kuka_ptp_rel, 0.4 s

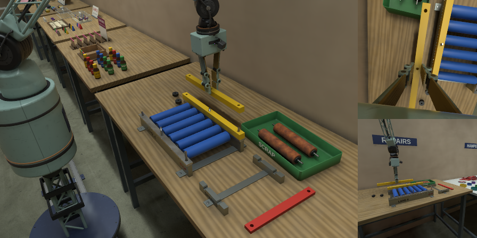R joints 26 43 106 1 31 63, 718 -335 126, 2 0 -100, -100 0 -2, 23. Torso joints 244. Base. Camera 71 -1301 715, 37 76 -54, 86 -49 -10

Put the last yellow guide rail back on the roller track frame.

PTP_REL {A1 5.28, A2 -4.80, A3 8.35, A4 -0.02, A5 -3.54, A6 -5.27}
GRIP(0.0)
